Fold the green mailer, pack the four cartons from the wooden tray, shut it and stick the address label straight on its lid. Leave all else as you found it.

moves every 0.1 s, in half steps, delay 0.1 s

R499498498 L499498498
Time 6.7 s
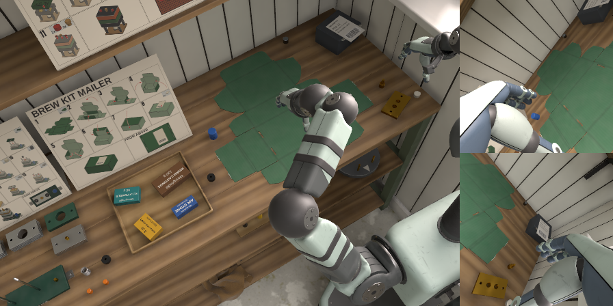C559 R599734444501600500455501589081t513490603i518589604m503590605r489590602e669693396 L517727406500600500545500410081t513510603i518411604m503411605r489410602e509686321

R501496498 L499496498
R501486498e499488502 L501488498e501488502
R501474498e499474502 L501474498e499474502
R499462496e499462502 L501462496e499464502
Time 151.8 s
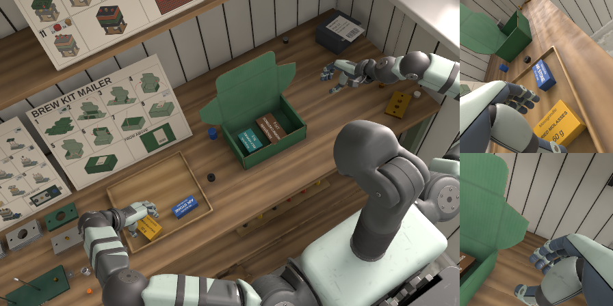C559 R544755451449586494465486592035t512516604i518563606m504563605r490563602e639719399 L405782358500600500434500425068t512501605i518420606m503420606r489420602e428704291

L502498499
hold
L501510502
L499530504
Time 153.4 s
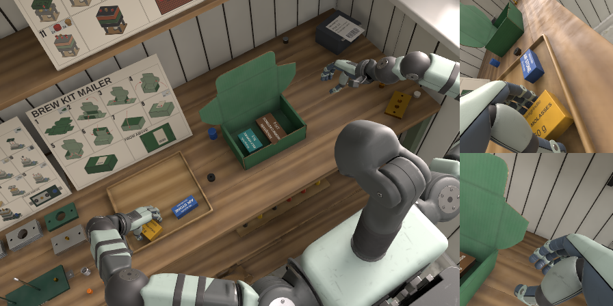C559 R544755451449586494465486592035t512516604i518563606m504563605r490563602e639718399 L405793359500600500434500425061t512497605i518424606m503424606r489424602e426711293

Lt500491500i500509500m500505500r500504500
Lt500497500i500503500m500505500r500505500
Lt500501500i500499500m500501500r500505500
Lt501489499i500506499m500505499r500506500
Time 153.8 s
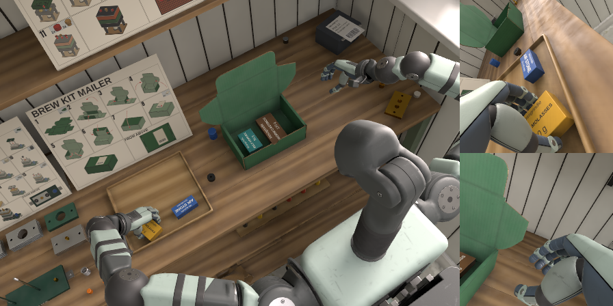C559 R544755451449586494465486592035t512516604i518563606m504563605r490563602e639718399 L405793359500600500434500425048t512492605i518431606m503431606r489431603e426711293

Lt502475496i499513498m500507498r501503499
Lt502468492i499517497m500509497r501505499
Lr501506499
Lt501468491i500519496m501512497r500505499
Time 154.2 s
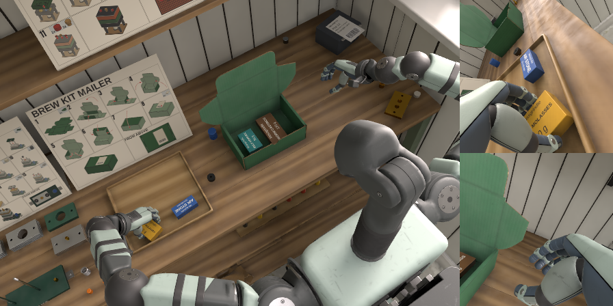C559 R544755451449586494465486592035t512516604i518563606m504563605r490563602e639718399 L405793359500600500434500425044t514490605i517433605m503433605r489433602e426711293

Lm501512498
Lt500470493i500518497m501511498
Lt500474494i500515497m500509498
L502474499t499481497i500510499m500507499r500503500
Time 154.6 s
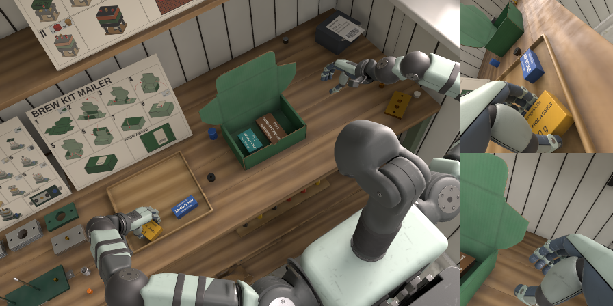C559 R544755451449586494465486592035t512516604i518563606m504563605r490563602e639718399 L405793359500600500434500425044t514490605i518433605m504433605r489434602e426711293

L502430499t498486498i500507499m500505499r500502500
L505402503t498489499i500505500m500504500r500501500
L512400505t498491499i500504499
L525418516500502500500t500487498i500506499m500505499r501502500
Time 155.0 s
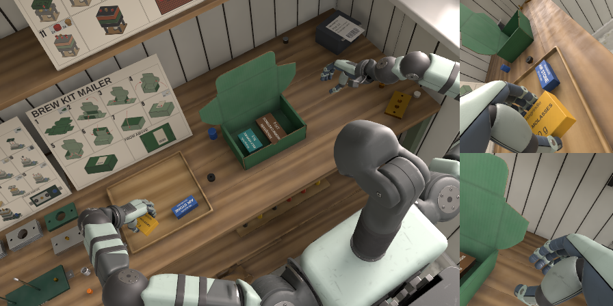C559 R544755451449586494465486592035t512516604i518563606m504563605r490563602e639718399 L406778360499600501434500425046t512491605i518433605m503433606r489433602e428704291

L541442531500506500500t501478496i499511498m500507498r501503500
L558466547499508498500t502468492i499517497m500510497r501505499
L572484560500508500500t502467492m501511497
L579494564500508500500t502467492i500518497r500505499
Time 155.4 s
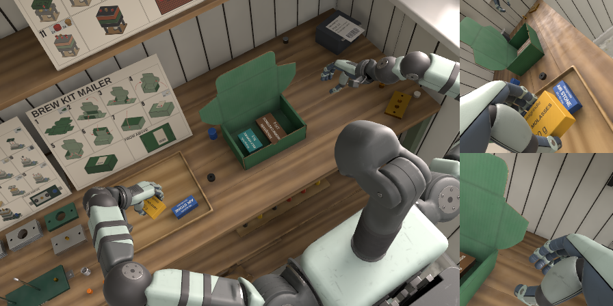C559 R544755451449586494465486592035t512516604i518563606m504563605r490563602e639718399 L416767368500600500431500428044t512490604i517433605m503433605r490434602e431697293

L583496565500508500500t502468492i500517497
L584498567500508500500t501471494i500515498m500510498
L584498567502508499500t501475495i499512498m500508498r500504500
L583498565502508499500t501480497i499510499m500507499r500503500e513506559
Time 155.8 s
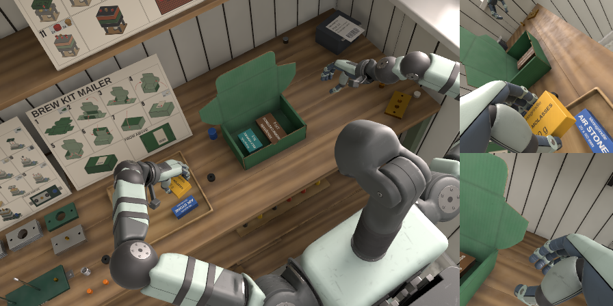C559 R544755451449586494465486592035t512516604i518563606m504563605r490563602e639718399 L434767384500600500426499433044t512491604i518434605m503434605r489434602e433695302

L581498566500508500500t500483498i500507499m500506499e518508561
L581498566500510500500t500486498i500506499m500505499
L581498566502510499500r500502500
L581498566502508499500t500482498i500508499m500506499r500503500
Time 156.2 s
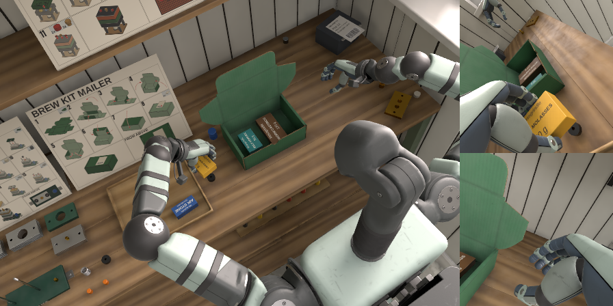C559 R544755451449586494465486592035t512516604i518563606m504563605r490563602e639719399 L453767399500600499422499438045t513491604i518433605m503433605r489434602e437696316

L583498565500508500500t501474495i500513498m500508498r500504499
L583498565502508501500t502467492i500517497m500511497r500505499
L581498566502508501500
L581498566502508499500
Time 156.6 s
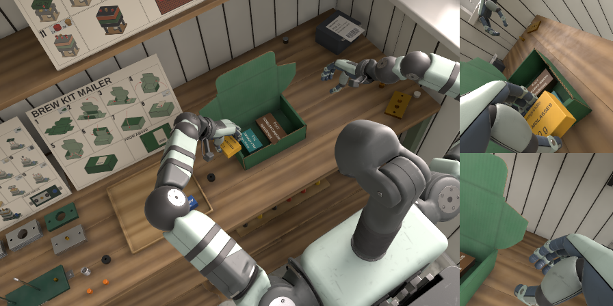C559 R544755451449586494465486592035t512516604i518563606m504563605r490563602e639719399 L471767414499600500418499443044t513490604i518434605m503434605r489434602e446697331

L581498566502508499500t501469493i499516497m501510498
L581498564500510500500t501473494i499514498m501509498
L579500564500510500500t500477496i500511499m501508499r501503500
L571512558502508499500t500481497i500509499m500506499
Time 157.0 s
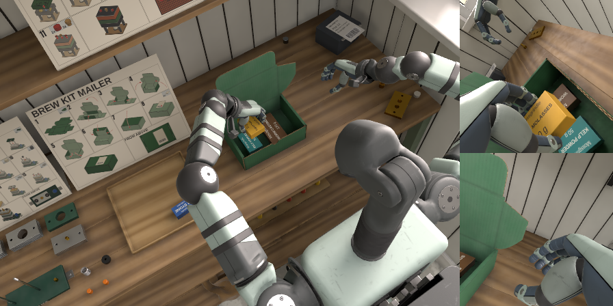C559 R544755451449586494465486592035t512516604i518563606m504563605r490563602e639719399 L489767429500600499414499449044t513491604i518434605m503434605r489434602e460701346

L557528545502506499500t499484498i500508499
L539552529t499486498i500507499m500505499r500503499
L521576515
L507572504t500481497i500509499m501507499
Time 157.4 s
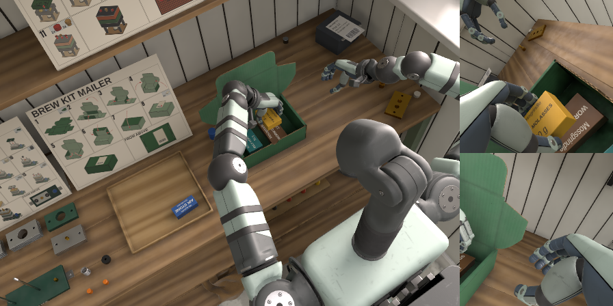C559 R544755451449586494465486592035t512516604i518563606m504563605r490563602e639719399 L501776439500600500412500452045t513491604i518433605m503433606r489434602e474712357

L501546498t501473495i499514498m501509498r500504500
L501526496501502502500t501469493i499516497m500510497
L499518496
L501514496t500484498i500508499m500505499r500502500
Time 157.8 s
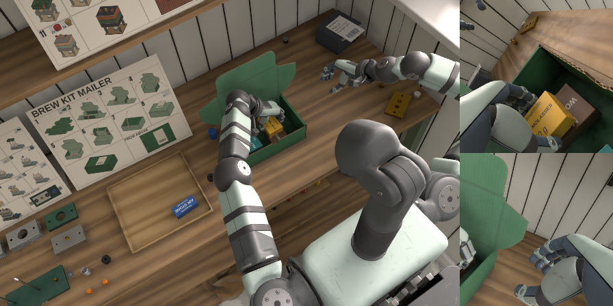C559 R544755451449586494465486592035t512516604i518563606m504563605r490563602e639719399 L501787440500600500412499453044t513491604i518434605m503434605r489434602e476720359

Lt500501500i501500500m501500500r500500499
Li500499500m501499500r500499500
L498498494t500501500i500499500r500499500
Li500499500m500499500r500498500
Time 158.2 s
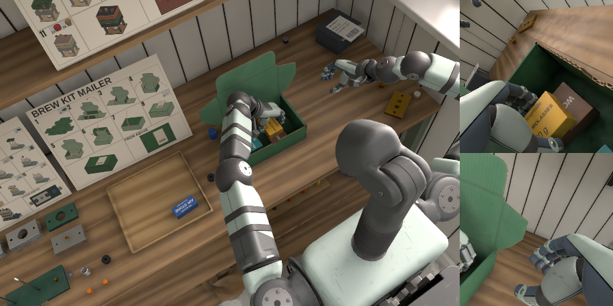C559 R544755451449586494465486592035t512516604i518563606m504563605r490563602e639719399 L501788440500600500412500453048t513493604i518432605m504433605r489433602e477722360

Lt500501500i500499500m500498500r500498500
Lt500504500i500494500m500494500r500495500
Lt500506500i500493500m500492500r500492500
Lt500503500m500494500
hold
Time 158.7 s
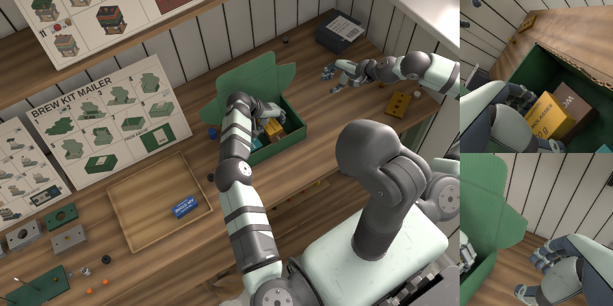C559 R544755451449586494465486592035t512516604i518563606m504563605r490563602e639719399 L501788440500600500412499453059t513498604i518426605m504426605r489426602e476722360

Lt500499500
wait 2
L499454496
L496412493502498499500
L489408482502496499500
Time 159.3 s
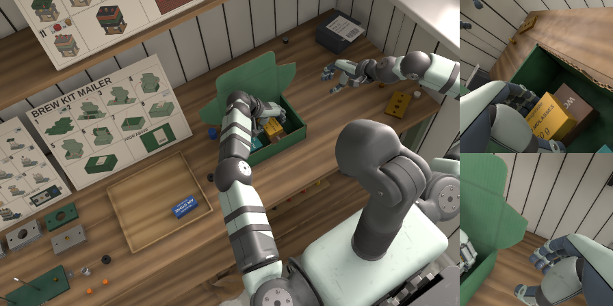C559 R544755451449586494465486592035t512516604i518563606m504563605r490563602e639719399 L501784440499600500412499453060t513497604i518425605m504425605r489424602e476719359

L478428473500494500500t500499500r500501500
L469452469498482499500e459458471
L464472464499468498500m500501500e445462463
L458486457500464500500e436468453
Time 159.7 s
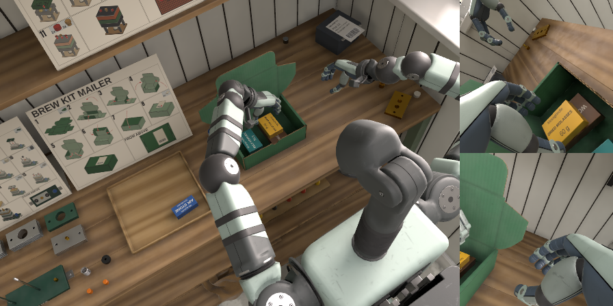C559 R544755451449586494465485592035t512516604i518563606m504563605r490563602e639719399 L497768436500600500416500446059t513497604i518425605m504425605r489424602e469706353

L454494452500464500500i500501500
L452498451500464500500
L449500449500464500500t500499500
L449500449500464500500
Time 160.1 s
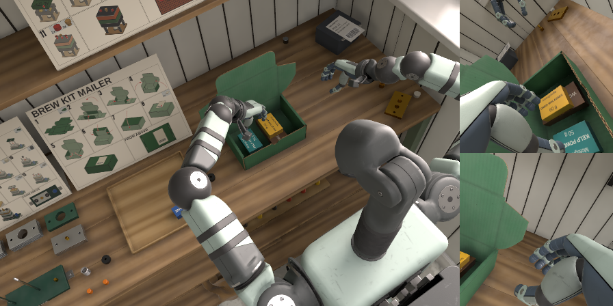C559 R544755451449586494465486592035t512516604i518563606m504563605r490563602e639719399 L487767426499600500434500425058t513496604i518425605m504425605r489425602e455699341

L448500450500464500500i500501500r500501500
L448500450499464498500m500501500
L449500449499464498500t500499500m499500500
L449500449500464500500m500501500
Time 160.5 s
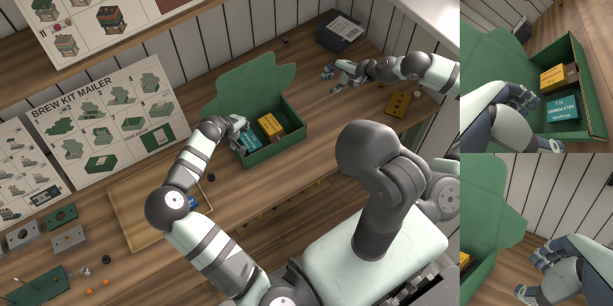C559 R544755451449586494465486592035t512516604i518563606m504563605r490563602e639719399 L476767415500600500457500410057t513496604i518426605m504425605r489425602e445696329

L449500449500464500500i500501500e471500452
L449502449500464500500m500501500
L448500450500464500500t500499500r500501500
L448500450500464500500
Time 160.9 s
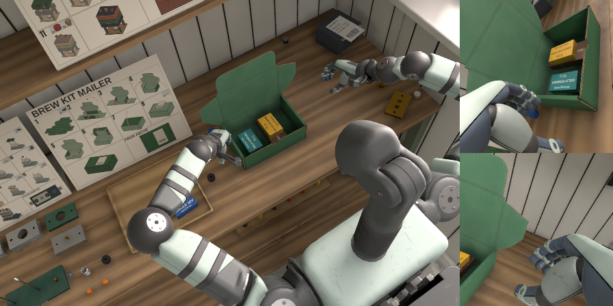C559 R544755451449586494465486592035t512516604i518563606m504563605r490563602e639719399 L464767405500600501484501401056t513495604i518427605m504426605r489426602e438695317

L449500449500464500500t500499500i500501500
L449500449498464501500m500501500
L449502449498464501500r500501500
L450502451500464500500
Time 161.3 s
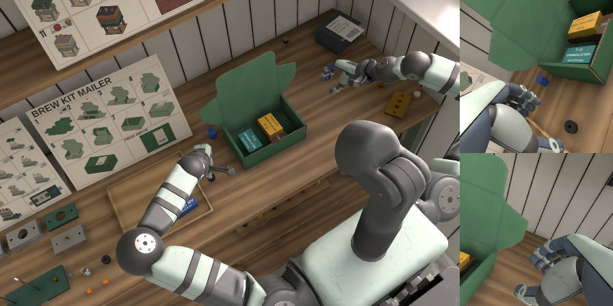C559 R544755451449586494465486592035t512516604i518563606m504563605r490563602e639719399 L453768394500600500512500401055t513494604i518428605m503427605r489426602e435694307

L450502451500464500500t500499500m500501500e487508466
L452504453500464500500
L455508456500464500500
L461518461500466500500
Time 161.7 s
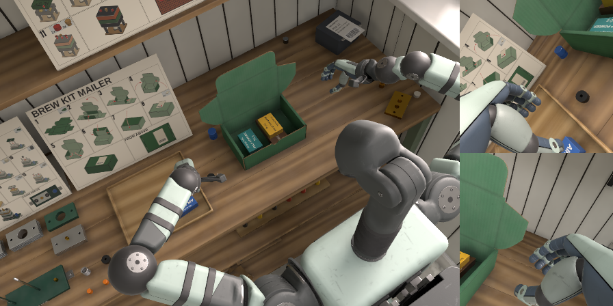C559 R544755451449586494465486592035t512516604i518563606m504563605r490563602e639719399 L442768384500600500539500408054t513494604i518428605m503428605r489427602e432695299

L466530465500470500500
L474554474498482501500
L483568482
L491548490
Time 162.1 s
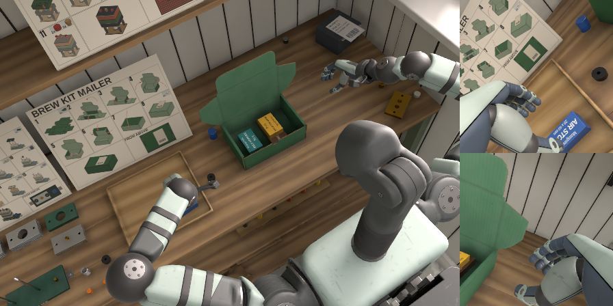C559 R544755451449586494465486592035t512516604i518563606m504563605r490563602e639719399 L434776376500600500558500418053t513494604i518428605m503428605r489427602e431698297

hold
hold
L501498498
L499502498
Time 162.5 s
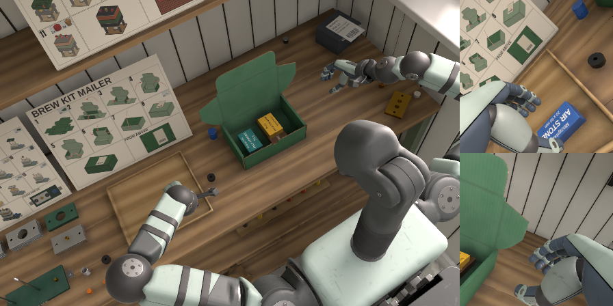C559 R544755451449586494465486592035t512516604i518563606m504563605r490563602e639719399 L433782375500600500558500419053t513494604i518428605m503428605r489427602e430701297

L498520499
L498538501
L500538500
L501530498
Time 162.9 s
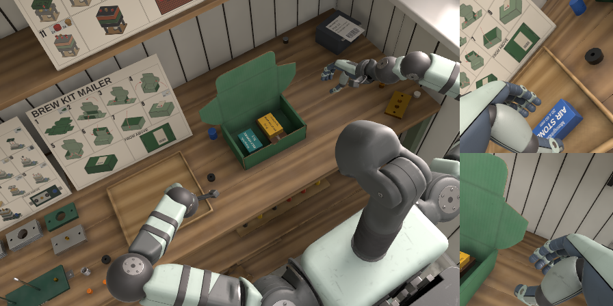C559 R544755451449586494465486592035t512516604i518563606m504563605r490563602e639719399 L432786376500600500558500418053t513494604i518428605m503428605r489427602e429703298

L501524498
L499522498
L499514498
hold
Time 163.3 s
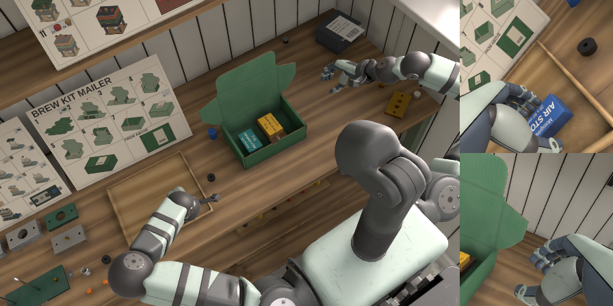C559 R544755451449586494465486592035t512516604i518563606m504563605r490563602e639719399 L433793376500600500558500418053t513494604i518428605m503428605r489427602e428706300

hold
Lt500498500i500502500m500502500r500502500
Lt500494500i500506500m500505500r500505500
Lt500491500i500509500m500509500r500508500
Lt500489500i500511500m500511500r500510500
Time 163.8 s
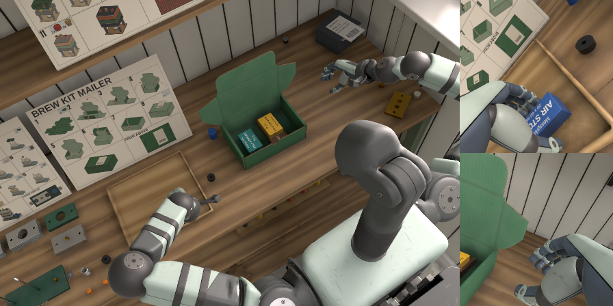C559 R544755451449586494465486592035t512516604i518563606m504563605r490563602e639719399 L433793376500600500558500418050t513492604i518430605m503430605r489429602e428706301

Lt500496500i500505500m500505500r500507500
Lt500492499i500504499m500502499r500507500
Lt501482496i499510498m500504498r500505500
Lt502471491i499516496m500508497
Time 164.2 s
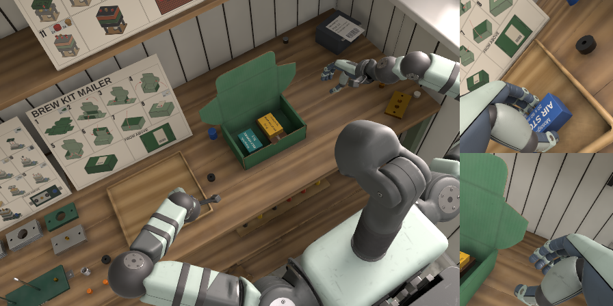C559 R544755451449586494465486592035t512516604i518563606m504563605r490563602e639719399 L432793376500600500558500418033t513484604i518439605m503438605r489439602e428706300

Lt502472490i499517496m500508498r501505499
Lt502472490i500518495m500509498r501506498
Li500519495m501510498
hold
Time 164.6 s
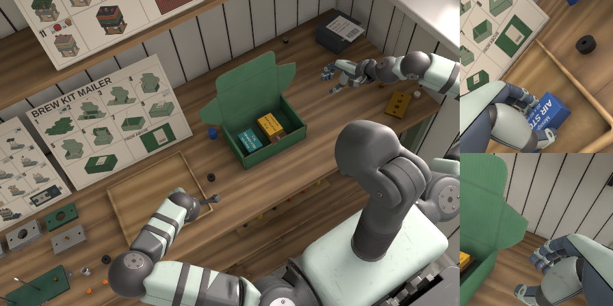C559 R544755451449586494465486592035t512516604i518563606m504563605r490563602e639719399 L432793376500600500558500418028t514480604i517439605m503439605r489440602e428706300

Lt501472489
L501492498
L501454498t500473490i500517495m500508497r500504499e503484487
L502414499e508466477
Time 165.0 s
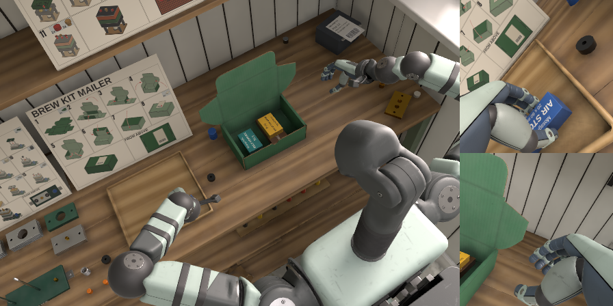C559 R544755451449586494465486592035t512516604i518563606m504563605r490563602e639719399 L433793376500600500558500418028t514481604i517440605m504440605r490441602e428706300

L505402503
L512410507500502500500t500474492i499516496m500507498
L519434516500512500500t499476492i499515496r501503499
L523458523500522500500m500506498
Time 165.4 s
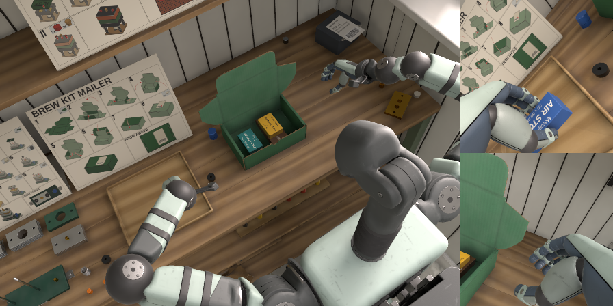C559 R544755451449586494465485592035t512516604i518563606m504563605r490563602e639719399 L434774377500600500557500418028t514481604i518440605m504440605r489441602e431697296

L526474526500528500500t499477493i500514496
L528486530500534500500t500478493i500513496
L531492533500536500500r500503500
L536496534500536500500
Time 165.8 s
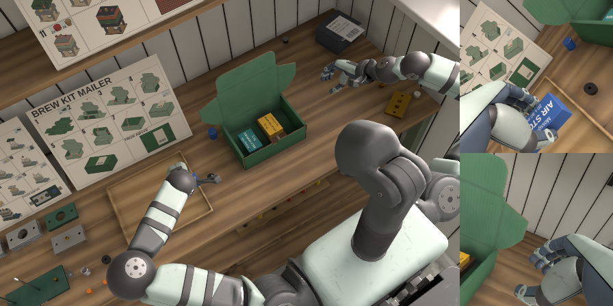C559 R544755451449586494465486592035t512516604i518563606m504563605r490563602e639718399 L439767383500600500539500408029t513481604i518440605m503440605r490440602e432694297

L539498537502536499500t501474491i500516496m500507498r500504499
L537498538502536499500t501471490i500517495m500508498r500505499
L537500538500536500500
L537498538500534500500t501471489
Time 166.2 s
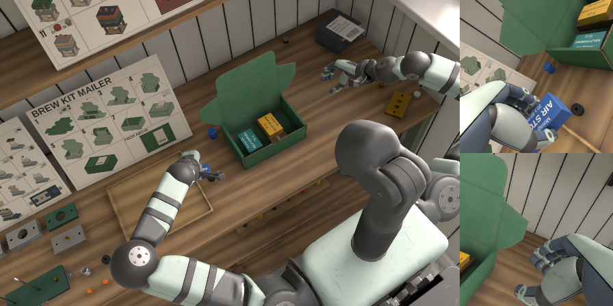C559 R544755451449586494465486592035t512516604i518563606m504563605r490563602e639719399 L448767392500600500512500401028t513481604i518440605m503440605r489440602e433695303

L536498536500534500500e506510538
L536498536502536499500
L538500535502536499500
L538500535500534500500
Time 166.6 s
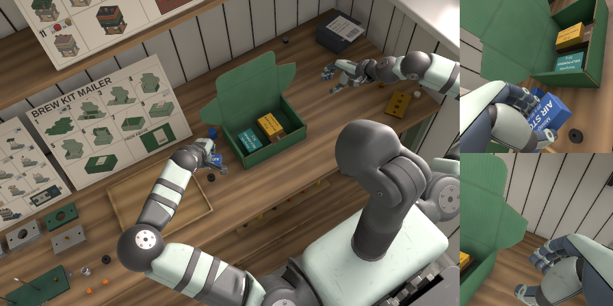C559 R544755451449586494465486592035t512516604i518563606m504563605r490563602e639718399 L456767400500600500485500401028t513481604i518440605m503440605r489440602e435696311

L537498538500534500500t501473490
L537498538500536500500t501474491i499516495
L537498538502536499500t500475492i499515496m501507498
L536498536502536499500
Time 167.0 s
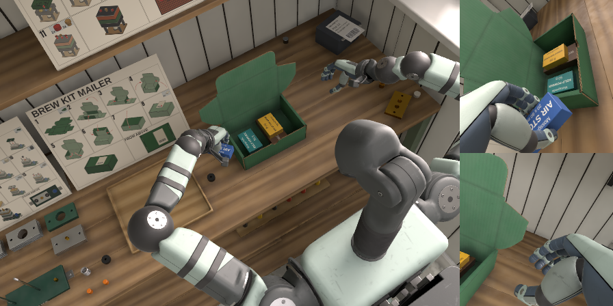C559 R544755451449586494465486592035t512516604i518563606m504563605r490563602e639718399 L464767409500600500458500409028t513481604i518440605m503440605r489440602e439696321

L536498536500536500500t500476492
L536500536500534500500
L536500536502534499500t500477493i499514497
L534500535500534500500t500476493
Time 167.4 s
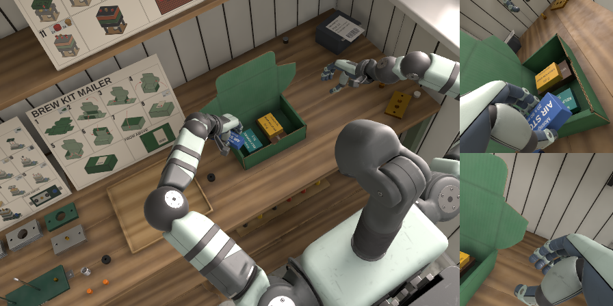C559 R544755451449586494465486592035t512516604i518563606m504563605r490563602e639719399 L473767418500600500435500424028t513481604i518440605m504440605r489440602e446698333

L531504531501536502500i500514496
L530512527502534501500t500477493i500514496
L527524524500528500500t500478493i500513496m500506498
L522538521500520500500t500479494i499511497m500505498r500504499
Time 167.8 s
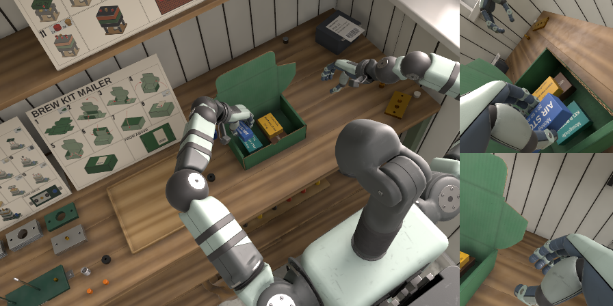C559 R544755451449586494465486592035t512516604i518563606m504563605r490563602e639718399 L480769426500600500417500444029t513482604i518441605m504440605r489441602e455702344

L514562515500512500500t501475492i499513496m500506498
L508578506t501472490i499516496m500507498r501505499
L502562501t502470489i500517495m500508498
L499534498
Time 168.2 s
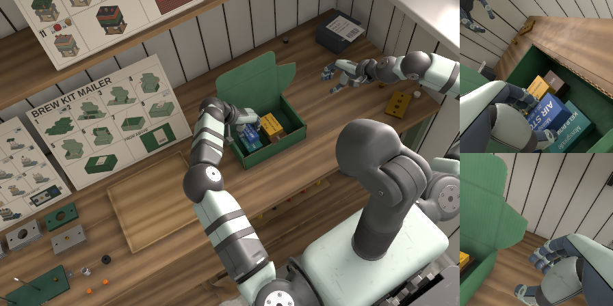C559 R544755451449586494465486592035t512516604i518563606m504563605r490563602e639718399 L484782430500600500412500453028t513482604i517441605m504440605r489441602e461712351

L499520496
L501518496t501478493i499513496m500506498r500504499
L501510496t500492498i500504499m500502499r500501500
L499502496t500501500i500499500m500499500r500499500
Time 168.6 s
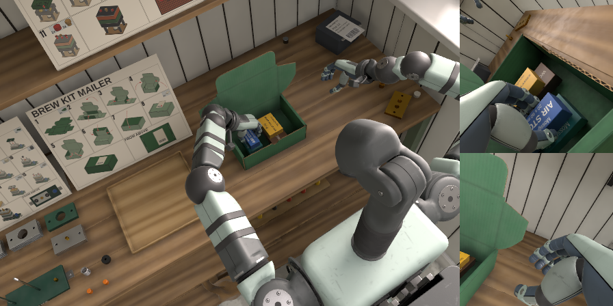C559 R544755451449586494465486592035t512516604i518563606m504563605r490563602e639718399 L484788430500600500412500453028t513481604i518441605m503440605r490441602e461716352

hold
Li500499500m500499500r500499500
Lt500500499i500499500m500499500r500499500
Lt500502500i500497500m500497500r500497500
Lt500507500i500493500m500493500r500493500
